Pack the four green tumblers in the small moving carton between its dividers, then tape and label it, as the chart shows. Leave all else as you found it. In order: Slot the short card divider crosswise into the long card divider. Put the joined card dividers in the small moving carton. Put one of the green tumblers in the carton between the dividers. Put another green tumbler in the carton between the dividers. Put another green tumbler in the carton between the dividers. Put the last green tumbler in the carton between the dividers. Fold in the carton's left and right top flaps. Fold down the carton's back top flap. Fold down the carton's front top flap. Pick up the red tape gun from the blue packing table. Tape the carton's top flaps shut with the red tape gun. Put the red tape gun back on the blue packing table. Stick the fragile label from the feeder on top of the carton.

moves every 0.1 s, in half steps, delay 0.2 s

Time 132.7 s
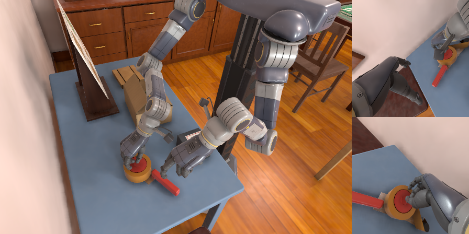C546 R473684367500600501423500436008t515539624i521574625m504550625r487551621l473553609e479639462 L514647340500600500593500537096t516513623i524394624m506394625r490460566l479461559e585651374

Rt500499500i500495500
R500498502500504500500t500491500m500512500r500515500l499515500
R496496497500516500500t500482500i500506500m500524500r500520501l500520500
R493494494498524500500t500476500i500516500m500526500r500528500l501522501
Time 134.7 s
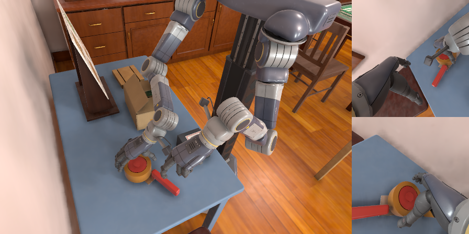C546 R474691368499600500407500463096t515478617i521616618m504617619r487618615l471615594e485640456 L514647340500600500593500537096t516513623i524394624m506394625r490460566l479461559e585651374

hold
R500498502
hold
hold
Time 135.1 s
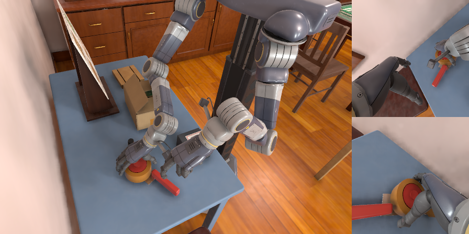C546 R475696368499600500407500463096t515477617i521617618m504618619r487618615l471615594e486640456 L514647340500600500593500537096t516513623i524394624m506394625r490460566l479461559e585651374

Rt500505503i500494504m500494504r500494504l500495504
hold
Ri500492504m500494503r500494503l500495504
Rt500501500i500493503m500494503r500494503l500496503
Rt500497498i500497501m500494503r500494503l501496503
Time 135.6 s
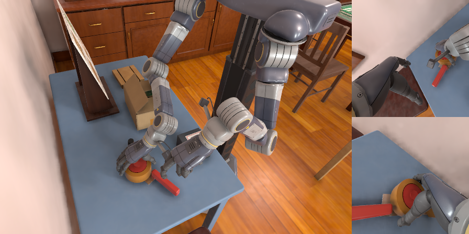C546 R474696368500600500407500463096t515480619i521613621m504613622r487614618l471611597e486640456 L514647340500600500593500537096t516513623i524394624m506394625r490460566l479461559e585651374

Rm500495502l501493504
Rm500495501r500495501l500494504
Rm500495500r500495500
Rm500495500r500495500l500499500
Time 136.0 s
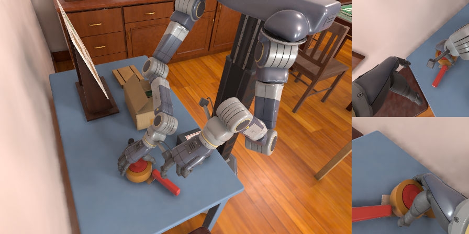C546 R474696368499600500407500463096t515479618i521609622m504607625r488607621l472605602e486640456 L514647340500600500593500537096t516513623i524394624m506394625r490460566l479461559e585651374

Rm500495500r500495500l500499500
Rt500512504i500495502m500497501r500499500l500499501
Rt501527507i499487504m500493501
Rt501540506i499480504m500489501
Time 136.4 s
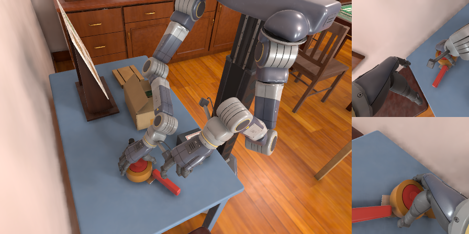C546 R474696368500600500407500463096t515478618i521609622m504602625r488601622l472601604e486640456 L514647340500600500593500537096t516513623i524394624m506394625r490460566l479461559e585651374

Ri499480504m500486500
Rt500534504i500478505m500483500r500499500
Rt500533503m500482500
hold
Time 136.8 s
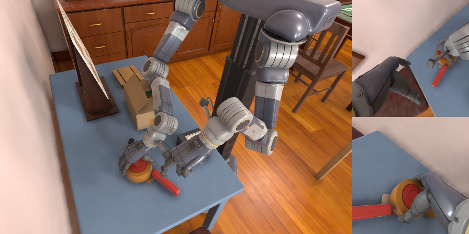C546 R474696368500600500407500463096t515488621i521606623m504603625r488601622l472600605e486640456 L514647340500600500593500537096t516513623i524394624m506394625r490460566l479461559e585651374

Ri499476505
hold
R501498504e494496501
R501492504t499532503i499475505m500481500r500494501l500499500
R502482502
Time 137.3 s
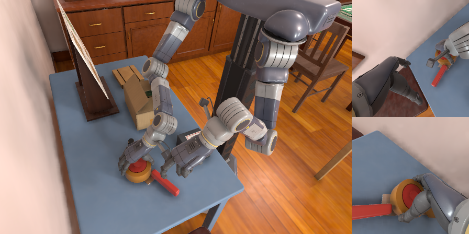C546 R474695368500600500407500463096t515488622i521608623m504603625r488601622l472600605e486640456 L514647340500600500593500537096t516513623i524394624m506394625r490460566l479461559e585651374

R502470500
R502460502
R502458502t497532502i500474505m501480500
R500464502
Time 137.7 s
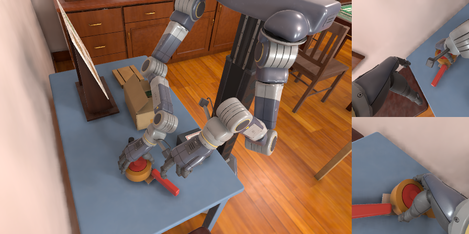C546 R474693368500600500407500463096t516488622i521608623m504604625r487600622l472599605e484640456 L514647340500600500593500537096t516513623i524394624m506394625r490460566l479461559e585651374

R500480502t495531502
R500492502
hold
hold
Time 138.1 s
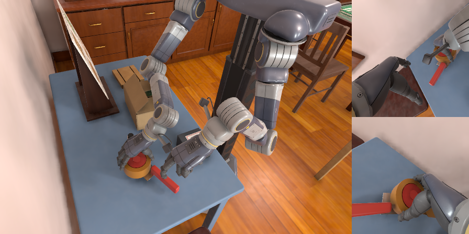C546 R475686368499600500407500463096t516488623i521609622m504606625r487601622l472599605e483639456 L514647340500600500593500537096t516513623i524394624m506394625r490460566l479461559e585651374

R498496502498484500500t495530502r501494501
R496496499498470500500
R494496501500466500500
R494496499500466500500
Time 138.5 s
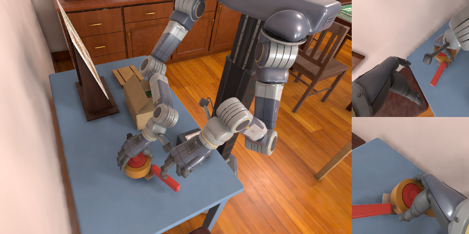C546 R474686368499600500409499458096t514489623i521608622m504605625r487601622l472599605e483639457 L514647340500600500593500537096t516513623i524394624m506394625r490460566l479461559e585651374

R494496499500464500500e479498522
R494496499500464500500
R492494498500466500500t497529502i499472505m500478500r501493501
R494496501500466500500
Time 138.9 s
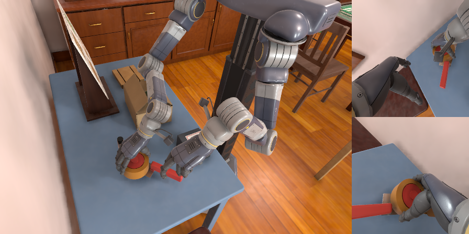C546 R473686367499600500424500435096t514487622i522608622m504605625r488601622l472599605e479640462 L514647340500600500593500537096t516513623i524394624m506394625r490460566l479461559e585651374

R494496501500466500500
R494496499500466500500
R492496498500466500500
R492496498500466498500
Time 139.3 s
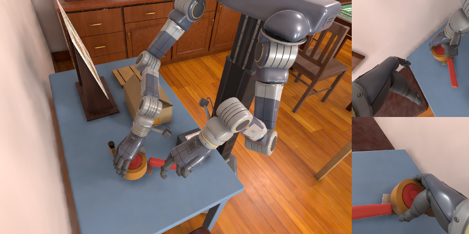C546 R471686366499600500444500417096t514488622i522607623m504605625r488601622l472599605e476640467 L514647340500600500593500537096t516513623i524394624m506394625r490460566l479461559e585651374

R494496501500466498500t498528502m500478500r500492501e476482505
R494496501500464500500
R494496501500464500500
R494496499500466500500t498528502i499472505
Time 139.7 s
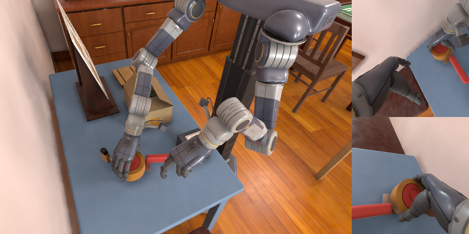C546 R470686365500600501467500406096t514487622i522607623m504605625r488601621l472599605e472637469 L514647340500600500593500537096t516513623i524394624m506394625r490460566l479461559e585651374

R494496499500466500500
R494496499500466500500
R494494499500466500500
R494494499500464500500
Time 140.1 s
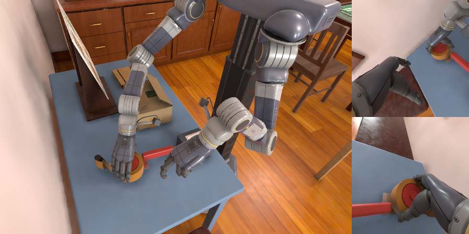C546 R468687365499600501494501400096t516487622i521607623m504605625r487601622l472599605e468634469 L514647340500600500593500537096t516513623i524394624m506394625r490460566l479461559e585651374

R494496499500464500500
R494496499500466500500t496527502r501492501
R494496499502466500500
R494496501502466500500
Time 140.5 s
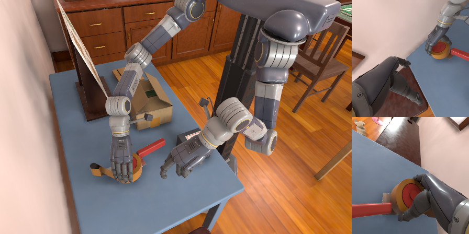C546 R466686364499600501521501402096t516488623i521607623m504605625r487600622l472599605e467631466 L514647340500600500593500537096t516513623i524394624m506394625r490460566l479461559e585651374

R494496501500464500500
R496494499500468502500
R500494500500480502500
hold
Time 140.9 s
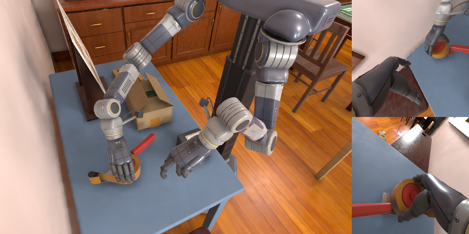C546 R465687363499600501546501411096t516487622i521607623m504605625r487600621l472599605e467627460 L514647340500600500593500537096t516513623i524394624m506394625r490460566l479461559e585651374

hold
hold
hold
Rt495529502m501478501r502493501
R501498504
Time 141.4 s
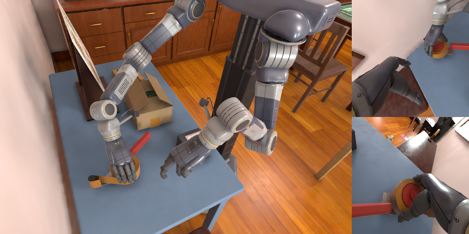C546 R465686363498600501554502416096t516486622i521607623m504605625r487600621l472599605e467625457 L514647340500600500593500537096t516513623i524394624m506394625r490460566l479461559e585651374

hold
hold
hold
R502510502e502496492
R504522503e504500489
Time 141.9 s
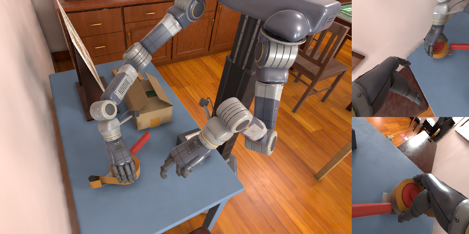C546 R465687363498600501553502415096t515487622i522607623m505605625r488601621l472599605e467626457 L514647340500600500593500537096t516513623i524394624m506394625r490460566l479461559e585651374

R504526503t497529502e508502489
R504524503
R502518502
R502514502502500502500
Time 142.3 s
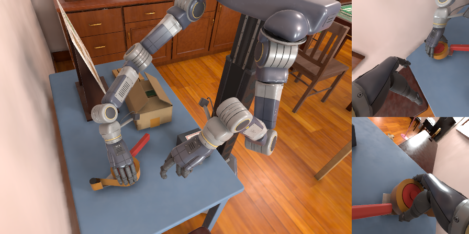C546 R465691363498600501553502415096t514489622i522607623m505605625r488601621l472599605e468626456 L514647340500600500593500537096t516513623i524394624m506394625r490460566l479461559e585651374

hold
R502498502
Rt498529502
hold
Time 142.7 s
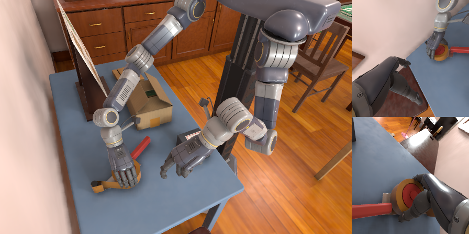C546 R465695363498600502553503415096t514487622i522607623m505605625r488601621l472599605e470627455 L514647340500600500593500537096t516513623i524394624m506394625r490460566l479461559e585651375

R501500504498500500500t498522503i499479505m499483501r500495501l501499501
Rt499507502i500493503m500494501r500498500l500500501
Rt499498500i500501500m500501500r500501500l500501499
Rt499499500i500501499m500503499r500503500l499504498
Rt500499500i500502498m500504498r500504500l499506497
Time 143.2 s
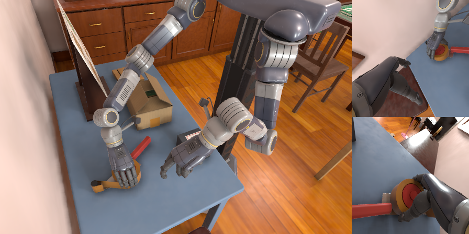C546 R465695363498600501553502415096t515487622i522608623m505605626r488601622l472599605e470627455 L514647340500600500593500537096t516513623i524394624m506394625r490460566l479461559e585651375

Rt501500500i500503497m500505497r500505500l500505497
Rt501492495i500512491m500511493r500512495l500512492
Rt503490493i499512492m499509495l500511492
Rt500494495i499507496m499505497r500509495l500507495
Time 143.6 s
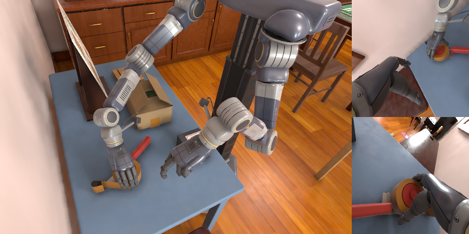C546 R465695363497600501553503415096t515482621i522611620m505609624r488605622l471603603e470627455 L514647340500600500593500537096t516513623i524394624m506394625r490460566l479461559e585651375

Rt499500500i499499502r500505497l500503498
Rt499503501i500495504
Rt499502501
Rt500501500i500497502
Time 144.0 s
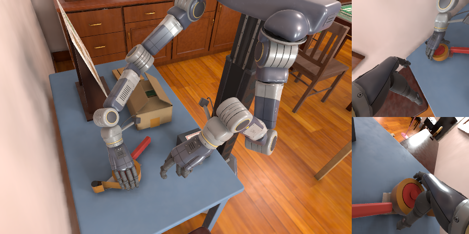C546 R465695363498600501553502415096t516474616i521621614m504618619r488617616l472613596e470627455 L514647340500600500593500537096t516513623i524394624m506394625r490460566l479461559e585651375

hold
hold
R500462502t500508505i500492505m500492505r500491505l500492506
R500428502t500512507i500488507m500488507r500487507l500489507
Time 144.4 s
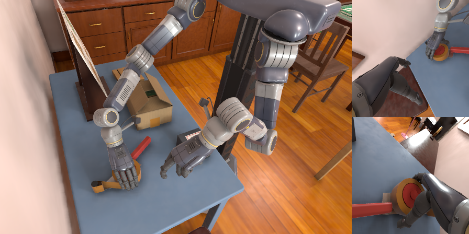C546 R465695363498600501553502415096t515477617i521617618m504618619r488618615l472613596e470627455 L514647340500600500593500537096t516513623i524394624m506394625r490460566l479461559e585651375

R500412502498508498500i500488506m500488505r500488505l501487508
R501412504499518496500t500510503i500486503m500488502r500489502l501491505e470482524
R499422504497526495500t500512502i500489502m500489501r500488500
R495438503495532495500t500509501i500490500m500487500r500487500l500497502
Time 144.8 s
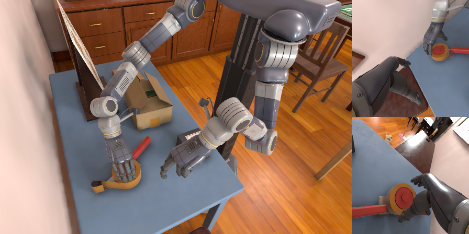C546 R465680363499600500550501413096t515488623i521604624m504605625r488605621l472601604e466625459 L514647340500600500593500537096t516513623i524394624m506394625r490460566l479461559e585651375

R493458505493536492500t500504500i500488500m500488500r500487500l500491503
R491472504493536492500t500504500i500489500m500488500r500487500l500489503
R489480506495536493500t500511500i500488500m500488500r500489500l500488502
R487482505495536495500t500513500i500495500m500495500r500495500l499498500
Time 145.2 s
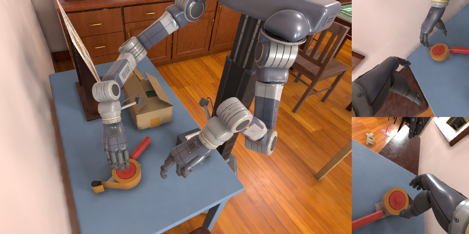C546 R464668363503600496527496404076t515498624i521589625m504590625r488589621l473590609e462624466 L514647340500600500593500537096t516513623i524394624m506394625r490460566l479461559e585651374

R487486505495538495500t500512500i500496500m500495500r500497500
R487488503493538492500t500503500i500497500m500498500l500499499e500508518
R485490505493536492500t501513499i500490499m500493499
R485492505495536495500t500502500i500499500m500499500
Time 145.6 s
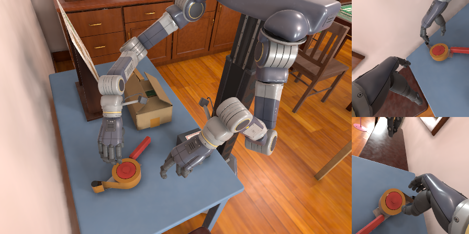C546 R461665364506599491498491400054t515511624i521581625m504581625r488581621l472585610e462627471 L514647340500600500593500537096t516513623i524394624m506394625r490460566l479461559e585651374

R485492505495536495500t500514498i500495499m500497499
R487492505493536494500t499497500i500505500m500503500
R487492505493536492500
R487492505495536493500m500502501
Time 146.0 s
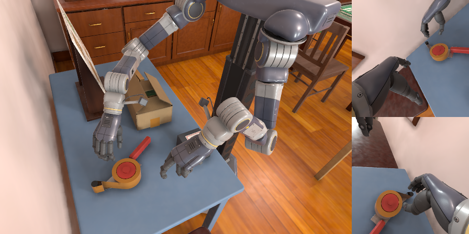C546 R457663364507599485471487405040t515521624i521575625m504577625r488580621l473582609e463629474 L514647340500600500593500537096t516513623i524394624m506394625r490460566l479461559e585651374

R487492505495536495500
R487492505495536495500
R487492505495536495500e508508493
R485492505495538495500e506504491
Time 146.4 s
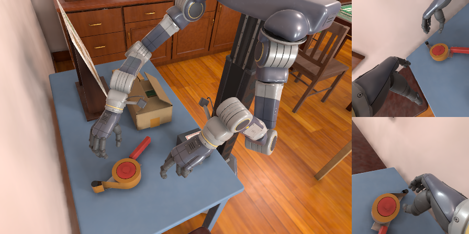C546 R454662365507597479445486418049t515515624i521579625m504579625r488580621l473582609e466633475 L514647340500600500593500537096t516513623i524394624m506394625r490460566l479461559e585651374

R485492505493538492500
R487492503493536492500
R487492505495536495500
R487492505495536495500
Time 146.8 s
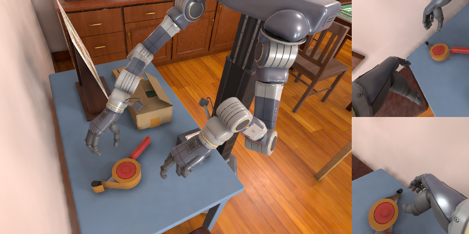C546 R450660365505596473423486437050t515515624i521579625m504579625r488580621l473582609e468635473 L514647340500600500593500537096t516513623i524394624m506394625r490460566l479461559e585651374

R487492505495536495500
R487492505495536495500
R487492503495536495500
R487492503495536493500
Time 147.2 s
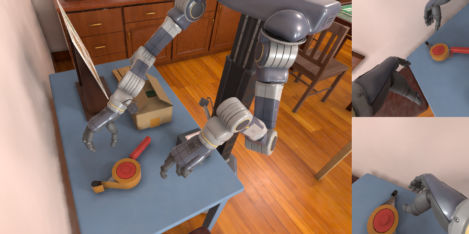C546 R447658365501595468408488462050t515515624i521579625m504579625r488580621l473582609e471636469 L514647340500600500593500537096t516513623i524394624m506394625r490460566l479461559e585651374

R485492505493536492500e501488476
R487492505493536494500
R487492505495536495500
R487492505495536495500
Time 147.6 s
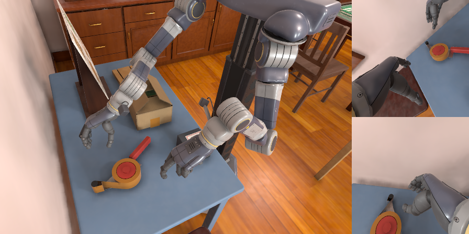C546 R443657366496593464401492489050t515515624i521579625m504579625r488580621l473582609e472635464 L514647340500600500593500537096t516513623i524394624m506394625r490460566l479461559e585651374

R487492503495536495500
R487492503495536495500
R487490503493536492500
R487492505495534495500
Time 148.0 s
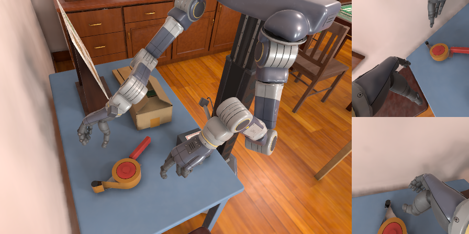C546 R439655366489592462402497521050t515515624i521579625m504579625r488580621l473582609e474632456 L514647340500600500593500537096t516513623i524394624m506394625r490460566l479461559e585651374

R493494505498522498500
R499498504
hold
hold
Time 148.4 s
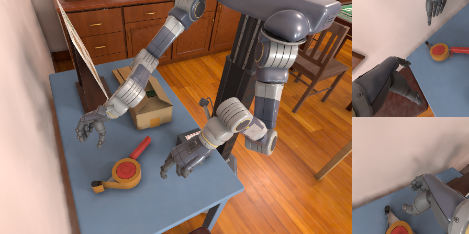C546 R437654366485592463407500537050t515515624i521579625m504579625r488580621l473582609e475629452 L514647340500600500593500537096t516513623i524394624m506394625r490460566l479461559e585651374

B497502498
B489509493
B478519485
B468528478
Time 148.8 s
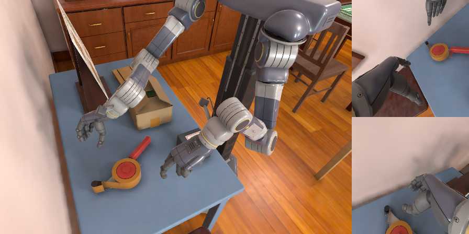C546 R438655367485592463407500537050t515515624i521579625m504579625r488580621l473582609e476629452 L514647341500600500593500537096t516513623i524394624m506394625r490460566l479461559e585651374

B461534473
B457537471
B457536471
B460533473
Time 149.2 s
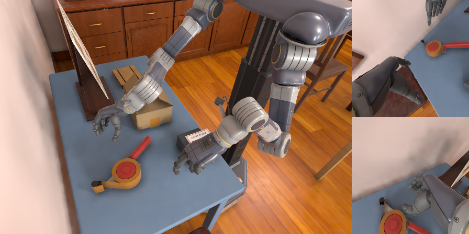C546 R451654375482591464410500543050t515515624i521579625m504579625r488580621l473582609e492629456 L526647343500600500595500530096t516513623i524394624m506394625r490460566l479461559e597651372

B467528477
R495502503498500500500 B476520483
B488511491
hold
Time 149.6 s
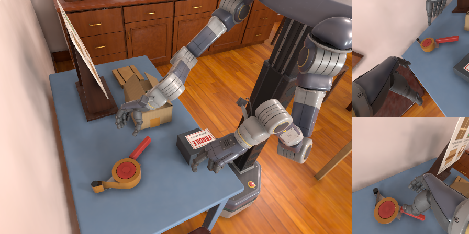C546 R467654382479591465414500550050t515515624i521579625m504579625r488580621l473582609e515629460 L539647345500600500597500522096t516513623i524394624m506394625r490460566l479461559e612651368

hold
hold
hold
R510492500
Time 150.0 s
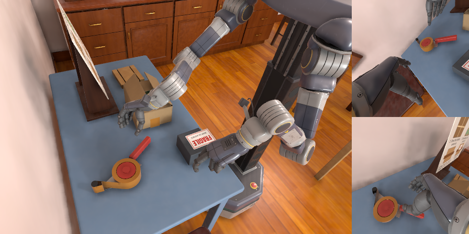C546 R467655383480591465414501551050t515515624i521579625m504579625r488580621l473582609e519629461 L538647345501600500598499521096t516513623i524394624m506394625r490460566l479461559e615651367

hold
hold
hold
hold
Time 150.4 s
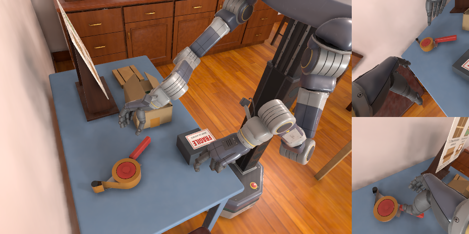C546 R468654383479591465414500551050t515515624i521579625m504579625r488580621l473582609e519629461 L540647345500600500598500521096t516513623i524394624m506394625r490460566l479461559e615651367

hold
R502534502
R502572502
R501588504
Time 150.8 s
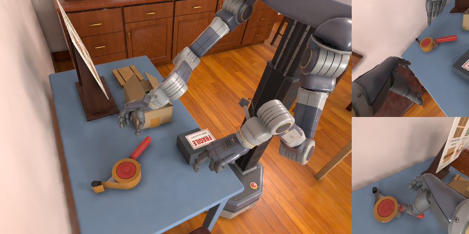C546 R468657383479591465414500551050t515515624i521579625m504579625r488580621l473582609e520630461 L539647345500600500598500521096t516513623i524394624m506394625r490460566l479461559e615651367

R499586504
R499586504
R502580502
R502548502
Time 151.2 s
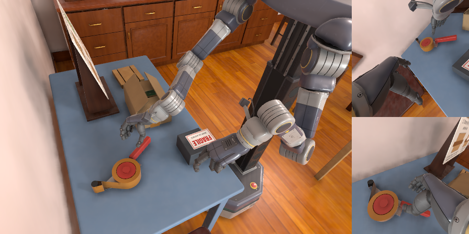C546 R468677383479591465414500551050t515515624i521579625m504579625r488580621l473582609e524635463 L539647345500600500598500521096t516513623i524394624m506394625r490460566l479461559e615651367

hold
hold
hold
hold
hold
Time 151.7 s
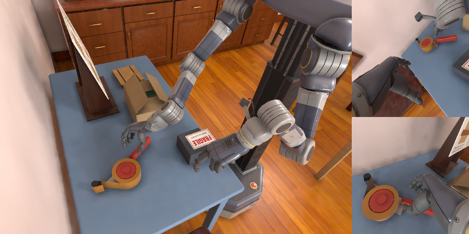C546 R468683383479591465414500551050t515515624i521579625m504579625r488580621l473582609e525636462 L539647345500600500598500521096t516513623i524394624m506394625r490460566l479461559e615651367

hold
R500498500
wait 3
R504520503t501503500i500499500m500499499r500498500l500498500
R506540501500498500500t501508499i500497500m500498499e502500498
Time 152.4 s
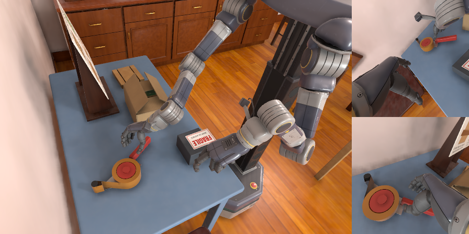C546 R467683383479591465414500551050t515515624i521579625m504579625r488580621l473582609e525636462 L539647345500600500598500521096t516513623i524394624m506394625r490460566l479461559e615651367

R506544499t500503500i500499500m500499500
R504536501t500506499i500497500m500498500
R504532503t500496501i500500501m500500501
R502528502
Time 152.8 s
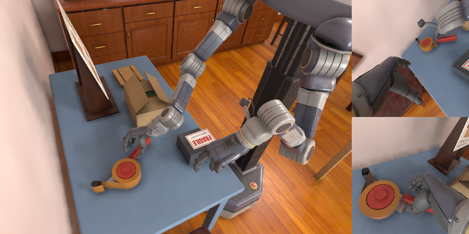C546 R468691382480591465414500550043t515520624i521578625m504578625r488578621l473580609e526636461 L539647345500600500598500521096t516513623i524394624m506394625r490460566l479461559e615651367

R502526502
R500524502
R501514504
R502502502
